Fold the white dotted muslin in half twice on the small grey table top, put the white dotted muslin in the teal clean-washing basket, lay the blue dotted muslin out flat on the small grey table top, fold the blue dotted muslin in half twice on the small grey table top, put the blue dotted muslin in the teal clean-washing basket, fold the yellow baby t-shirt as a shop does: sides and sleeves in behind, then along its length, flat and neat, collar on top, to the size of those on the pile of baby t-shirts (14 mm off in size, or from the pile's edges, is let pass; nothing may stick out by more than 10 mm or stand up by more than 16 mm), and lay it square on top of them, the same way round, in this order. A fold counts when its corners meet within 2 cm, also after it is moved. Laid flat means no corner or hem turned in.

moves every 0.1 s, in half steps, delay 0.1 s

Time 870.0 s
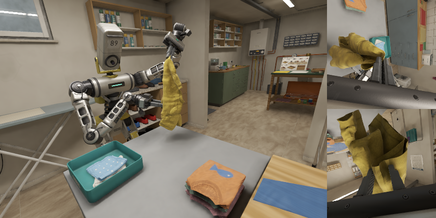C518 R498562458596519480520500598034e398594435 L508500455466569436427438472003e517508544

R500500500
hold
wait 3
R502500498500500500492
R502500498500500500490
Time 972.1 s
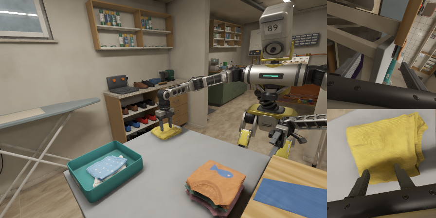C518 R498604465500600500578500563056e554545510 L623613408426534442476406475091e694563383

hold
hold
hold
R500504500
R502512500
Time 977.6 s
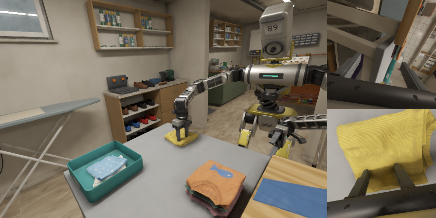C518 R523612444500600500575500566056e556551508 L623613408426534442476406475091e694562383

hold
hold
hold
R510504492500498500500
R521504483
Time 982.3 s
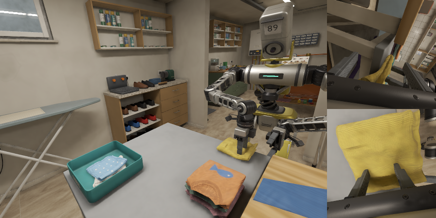C518 R589612409500600500570500571056e572555479 L617614406424528442480404479104e692565384

L468504505494502504500
L468504509494502504500
L469504513496502504500
L471504515496500504500
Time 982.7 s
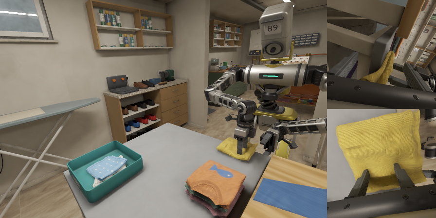C518 R589612409500600500570500571056e572555479 L610615408422523442483403483104e687568387

L473502517
L475502519498500502500e471508515
L481500515
L486500511
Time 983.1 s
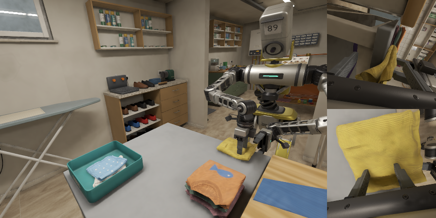C518 R589612409500600500570500571056e572555479 L604616411422521441485402485104e681570391

L492500506
hold
hold
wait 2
L500498500500500500497
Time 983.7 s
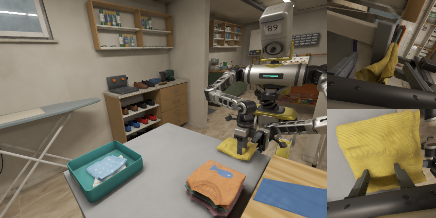C518 R589612409500600500570500571056e572555479 L603616412422521441485402485104e681570391

L500496498500500500490
L498494496
L498492496500500500492
L498490498
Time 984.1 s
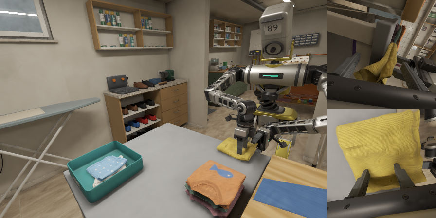C518 R589612409500600500570500571056e572555479 L603615412422521441485402485086e681570391

L500490500500500500492
L502490502
L504490504500500500492
L504490504
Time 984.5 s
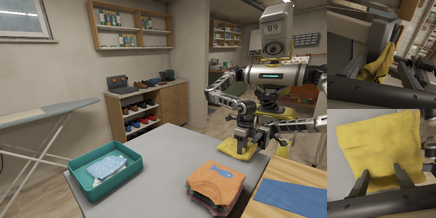C518 R589612409500600500570500571056e572555479 L603613412422521441485402485070e681569390

L502492504500500500492
L502492502
L502490504500500500492
L504492502
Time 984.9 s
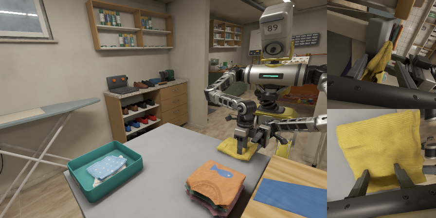C518 R589612409500600500570500571056e572555479 L604611413422521441485402485054e681568390

L502492502500500500497
L502494502
L502496502
hold
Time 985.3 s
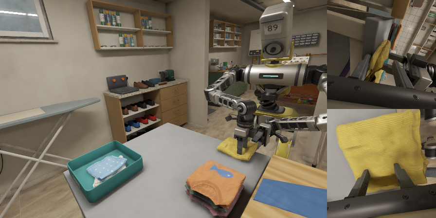C518 R589612409500600500570500571056e572555479 L605609413422521441485402485051e681568389

hold
hold
hold
L500500502
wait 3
L500500500500500500496
L500502500
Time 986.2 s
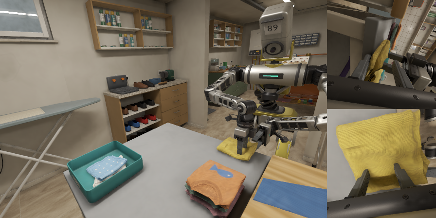C518 R589612409500600500570500571056e572555479 L605609414422521441485402485047e681568389

L500504500500500500493
L500504502
L502506502500500500492
L502508500
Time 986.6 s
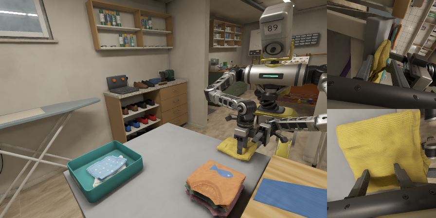C518 R589612409500600500570500571056e572555479 L605610414422521441485402485032e681569390

L502508500500500500493
L500506502e494500502
L500506502500500500490e492498502
L500506500500500500490
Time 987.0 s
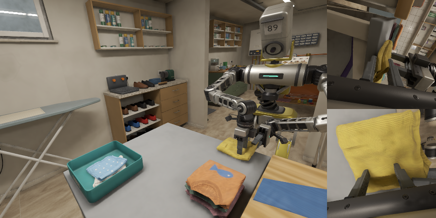C518 R589612409500600500570500571056e572555479 L605611414422521441485402485015e681569390

L502508500500500500494
L502508502
L502506502500500500496
L500506500
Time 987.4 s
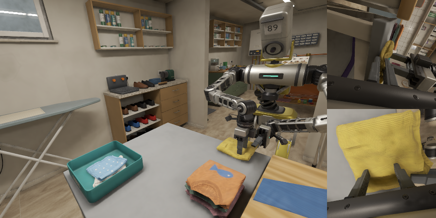C518 R589612409500600500570500571056e572555479 L606613414422521441485402485007e681570391

L500506500
L500506500
hold
hold
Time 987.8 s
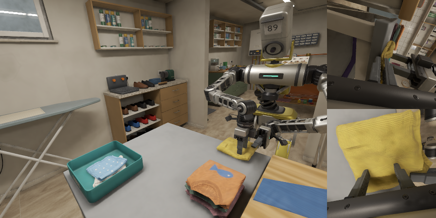C518 R589612409500600500570500571056e572555479 L606614414422520441486402485007e681570391

L500502502
hold
L500502500
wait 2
R498490502500500498500
R496476504500500496500
R490464508498500496500
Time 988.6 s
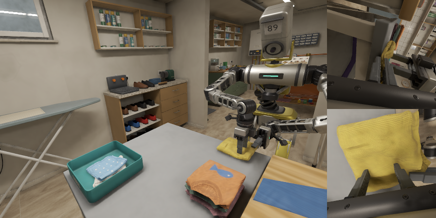C518 R589609410502600500570499571056e571554480 L606614414422520441486402485007e681570391

R487458515494500496500
R483456525490500498500
R479460531488500503506
R478468537482500509500
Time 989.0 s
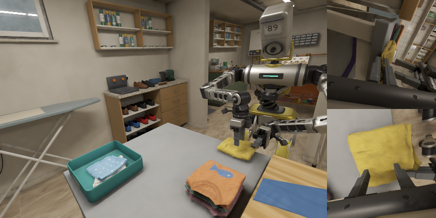C518 R585600415502600493570503571062e565552487 L606614414422520441486402485007e681570391

R478476543479498513505
R478482547477498515500
R478484545475500515506
R478488547475500517500
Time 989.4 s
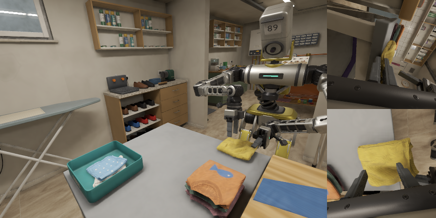C518 R580595425490596473568527568073e557552503 L606614414422520441486402485007e681570391

R480490549475498519505
R486496549475498519500
R490500548475498521504
R494508548475498521500
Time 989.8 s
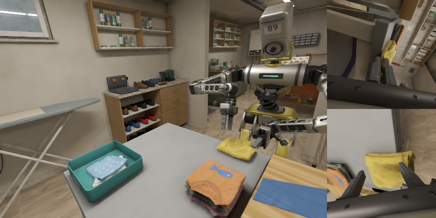C518 R577594435477588458562547563082e554553520 L606614414422520441486402485007e681570391

R498512548475500521504
R500518546477500523500
R500522542477500525505e508516554
R501524530477502525500
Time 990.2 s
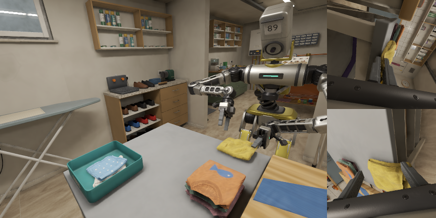C518 R577598445463574443552567553091e555556534 L606614414422520441486402485007e681570391

R501526520475502523505
R498530508475500523500
R494534500475500525505
R494540494475500525500
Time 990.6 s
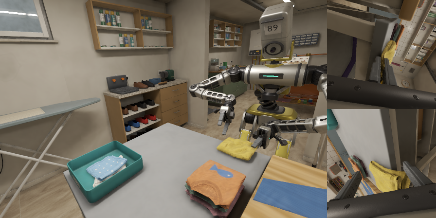C518 R577604447452555432539583539101e558564540 L606614414422520441486402485007e681570391

R494544492475500525503
R492542490475500525500
R491538488477500523500
R496522492485498515500
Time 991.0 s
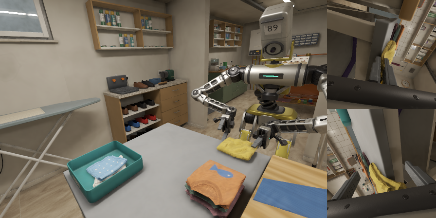C518 R576614445444532424523595523104e563573540 L606614414422520441486402485007e681570391

hold
R498498498500500500500
hold
hold
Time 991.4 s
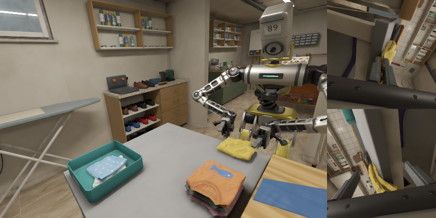C518 R575615445443529423521596521104e564574540 L606614414422520441486402485007e681570391

R504502494498500502500
R505504488
R509506484498500502500
R509508480496500504500e505512474
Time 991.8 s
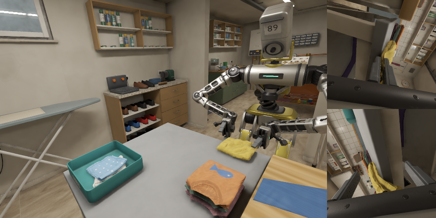C518 R576615443443528423520596520104e565576538 L606614414422520441486402485007e681570391

R513508475496500504500
R513504473496500504500
R515502475496500502500
R517502475496500502500
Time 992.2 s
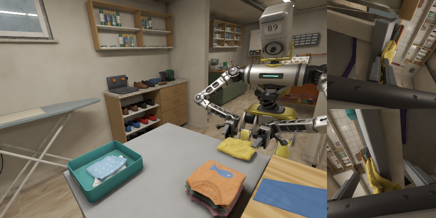C518 R579616437442523422517597517104e566580532 L606614414422520441486402485007e681570391

R517500475
R515500477498500502500
R513500481498500502500
R511500487498500502497
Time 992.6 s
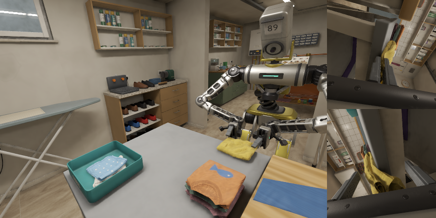C518 R583616432442521421515598515104e569583527 L606614414422520441486402485007e681570391

R506498492
R500496496500500500493
R498492498
R498490500500500500492
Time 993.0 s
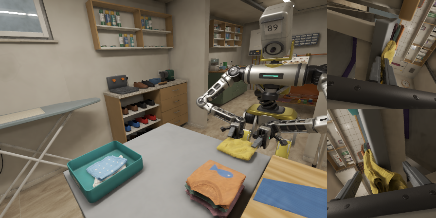C518 R583615431442521421515598515094e569583526 L606614414422520441486402485007e681570391

R498488500
R498488500500500500492
R502490502
R504490504500500500492
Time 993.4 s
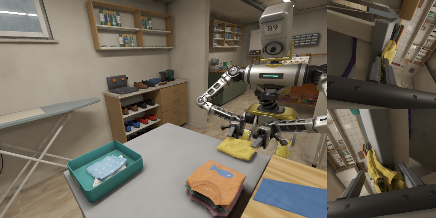C518 R583613431442521421515598515078e568582526 L606614414422520441486402485007e681570391

R504490504
R504490504500500500492
R502490502
R502492502500500500492
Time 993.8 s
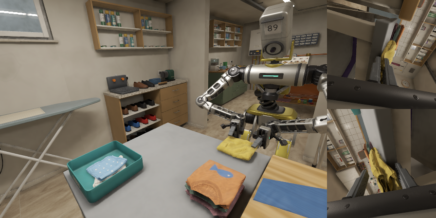C518 R584611432442521421515598515062e568582527 L606614414422520441486402485007e681570391

R502492502
R502492504500500500496
R502494502
R500496500e496494494
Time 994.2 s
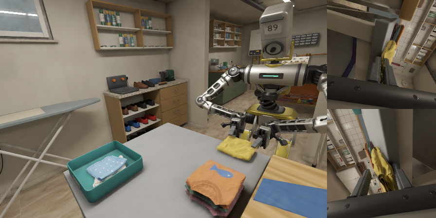C518 R585609433442521421515598515050e568582527 L606614414422520441486402485007e681570391

R500496500
hold
hold
hold
R500504500500500500497
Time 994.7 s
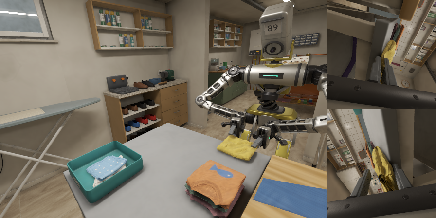C518 R584609433442521421515598515050e567581526 L606614414422520441486402485007e681570391

R502504500500500500490
R502506500
R500506502500500500493
R500508502
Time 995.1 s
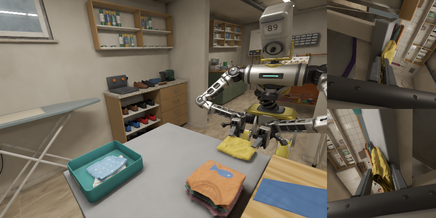C518 R585610433442521421515598515033e568582526 L606614414422520441486402485007e681570391

R502508502500500500490
R502506500500500500490
R500506500500500500492
R500506500
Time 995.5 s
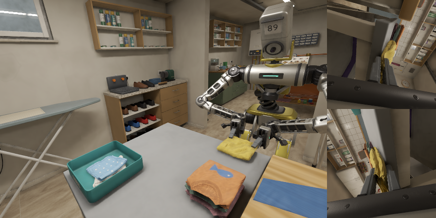C518 R585611433442521421515598515015e568582527 L606614414422520441486402485007e681570391

R502506502500500500494
R502506502
R502508500500500500495
R500506500500500500495
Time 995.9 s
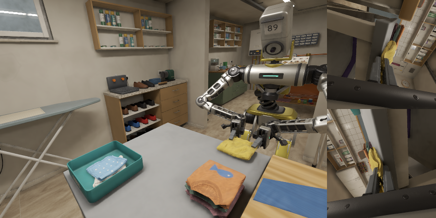C518 R585613433442520421515598515007e569583527 L606614414422520441486402485007e681570391

R500506502
R500506502
hold
hold
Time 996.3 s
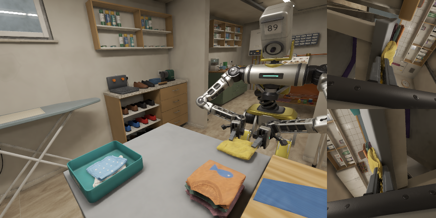C518 R585613434442520421514598514007e569583527 L606614414422520441486402485007e681570391

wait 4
R500494500506500496500 L500492500504498496500
R500482500510498492500 L500480500510498490500
R498470498515498487500 L498470498515500485500
R498462498517500483500 L498462496517500483500
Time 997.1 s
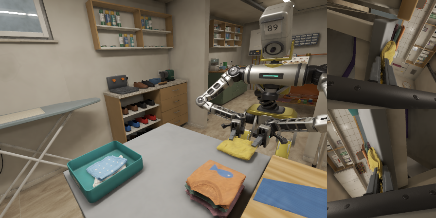C518 R585611434443526422519596519007e567581527 L606611415423527442481404481007e682567389

R498458496519500481500 L498460494519500481500
R496458496521500479500 L496460494521500479500
R494462494523500479500 L494462492521500479500e503452480
R494464492523500479500e479462473 L494464490521500479500
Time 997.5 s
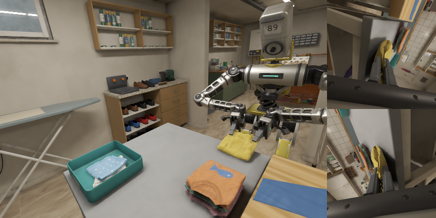C518 R585602433448545427532589532007e563575525 L605602413429546447468411467007e683558384

R491466488521502479500 L491466488521500479500
R491466486521502479500 L491466486521502479500
R491470486523502479500 L489468484521502479500
R491470484523500479500 L489468482521500479500
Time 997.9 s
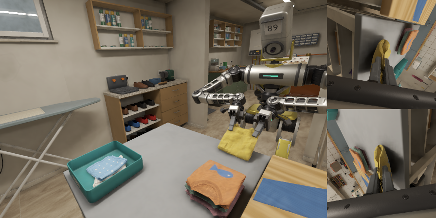C518 R583595430456563436545577545007e559567518 L603595411436563456455423455007e685548381

R489470484523500479500 L489470482521500477500
R489470482521500479500 L489472480521502477500
R489472480521502479500 L489474478523502479500
R489474478521502479500 L489474476523500479500
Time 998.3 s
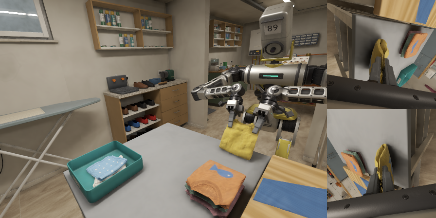C518 R580588427467578448556561556007e558561512 L600588407448579467443439445007e686541380

R489474476521500477500 L489474476521500479500
R489472476521500477500 L489472476521500479500
R489470476523502479500 L489472474521500479500
R489470474521502479500 L489468474521502479500
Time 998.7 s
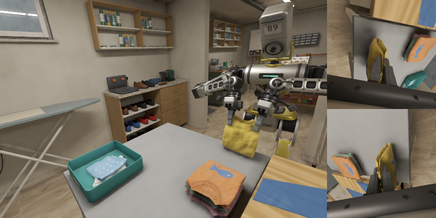C518 R578581421482591463566539564007e558555503 L597581401462591483435461435007e683536380

R489468474521502479500 L489468474521502477500
R491466474521502479500 L489466472521502477500
R493464474521502479500 L491464472519502479500
R495462474519502479500e516450453 L495462474519500479500
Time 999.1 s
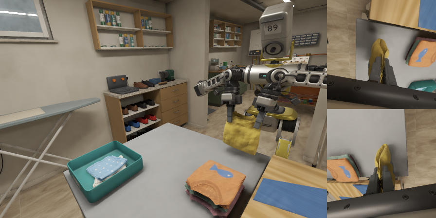C518 R576575416495597476571520568007e561548492 L595575396476597496429480432007e677532383

R499458478517502481500e514440463 L499460478517500481500e467470517
R501456482515500485500e515438469 L501460482515500485500
R503462488512500489500e515452473 L503464486510500490500
R504472492506502494500e509472484 L504472492506500492500
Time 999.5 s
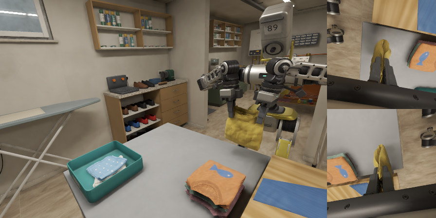C518 R576565411508599489573502569007e565536485 L595565391489599509427498431007e671526386

R502486496e506488492 L502484498
Re502496496
L500500498500500500500
R500500500502500498500
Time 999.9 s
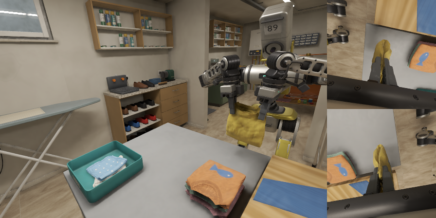C518 R576563411509599489573501568007e565535484 L595563391491599510427500431007e670525387

hold
L500500500
hold
hold
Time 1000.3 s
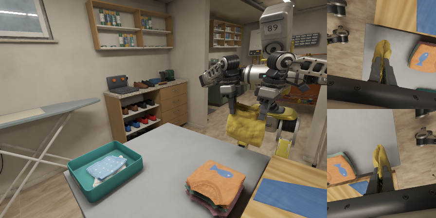C518 R576563411510599490573500568007e565535483 L595563390491599510427500431007e670525387

hold
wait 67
B502500500
B511500500
B525500500
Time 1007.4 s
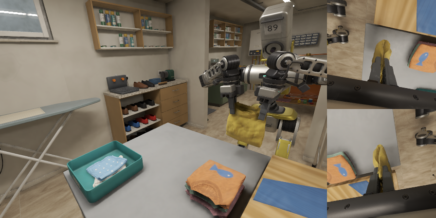C518 R576563410510599490573500568007e564535482 L595563390490599510427500431007e669525386

L498502496502500500500 B540500501
B551500501
B557500501
B556500501
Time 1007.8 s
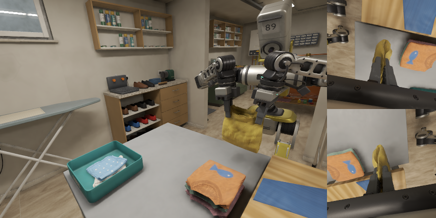C518 R561563395510599490573500568007e551535467 L581563374490599510427500431007e656525371

B549500501
B538500500
R502498504 L502498504 B523500500
hold
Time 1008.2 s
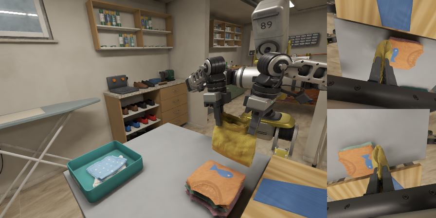C518 R550563382510599490573499569007e539535454 L569563362490599510427500431007e644525358

hold
B500500500
hold
hold
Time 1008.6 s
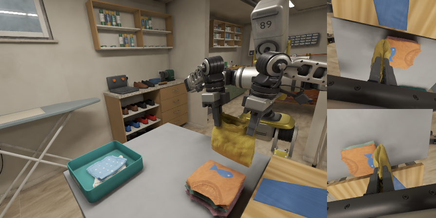C518 R550563382510599490573500569007e539535454 L569563362490599510427500431007e644525358

hold
hold
hold
hold
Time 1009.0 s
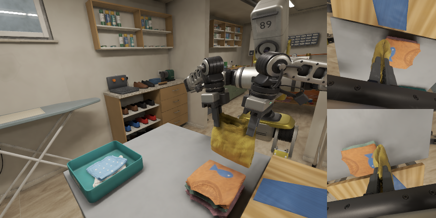C518 R549563382510599490573500569007e539535454 L569563361490599510427500431007e644525358

hold
hold
hold
hold
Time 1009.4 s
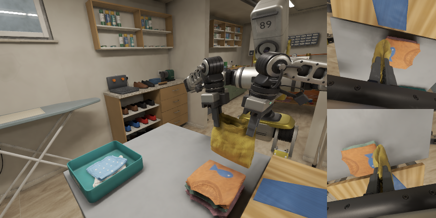C518 R549563382510599490573500569007e538535454 L569563361490599510427500431007e644525358

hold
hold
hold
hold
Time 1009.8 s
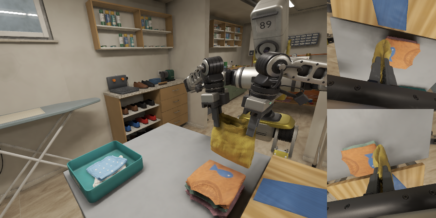C518 R549563382510599490573500569007e538535454 L569563361490599510428500431007e644525358

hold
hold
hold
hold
